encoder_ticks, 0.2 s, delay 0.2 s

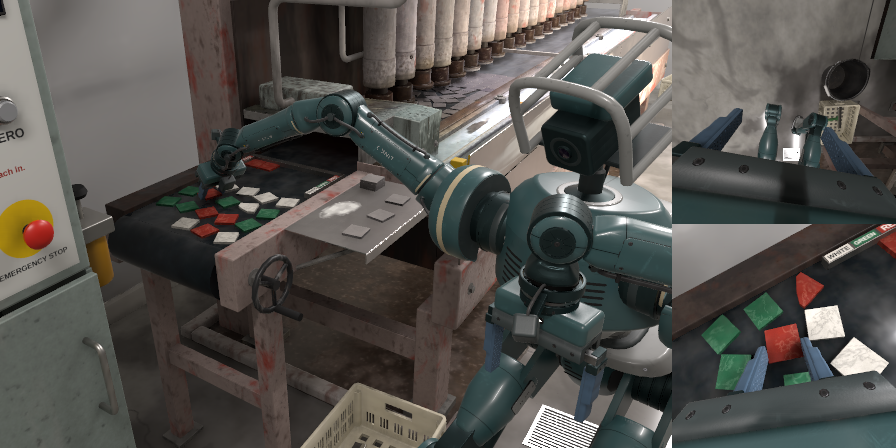R joints -22 127 -58 59 -37 33 47, 213 -883 820, -5 -64 -77, -100 8 0, 47. L joints 129 36 -100 102 -57 97 -115, 395 132 930, 0 0 -100, 0 -100 0, 110. Torso joints 153. Base. Camera 955 395 1433, -61 -66 -44, -73 68 -2
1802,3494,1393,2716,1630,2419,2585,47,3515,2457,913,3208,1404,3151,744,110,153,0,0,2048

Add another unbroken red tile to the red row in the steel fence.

2007,3523,1245,2802,1618,2374,2464,42,3515,2457,913,3208,1404,3151,744,110,153,0,0,2048
